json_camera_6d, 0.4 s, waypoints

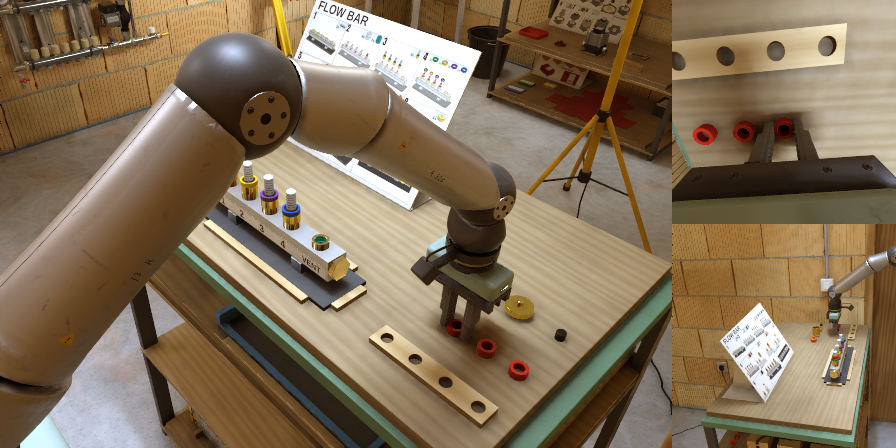R 173 141 871, -2 80 60, -68 -45 58, 25. Base. Camera 668, 2 -80 -59
{"arm": {"position": [0.173, 0.141, 0.871], "rotation": [-0.733, 0.396, -0.553, -0.680, -0.449, 0.579], "gripper": 0.025}, "base": [0.000, 0.000, 0.000]}

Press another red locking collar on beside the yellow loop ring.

{"arm": {"position": [0.157, 0.099, 0.856], "rotation": [-0.732, 0.393, -0.556, -0.681, -0.444, 0.583], "gripper": 0.000}, "base": [0.000, 0.000, 0.000]}
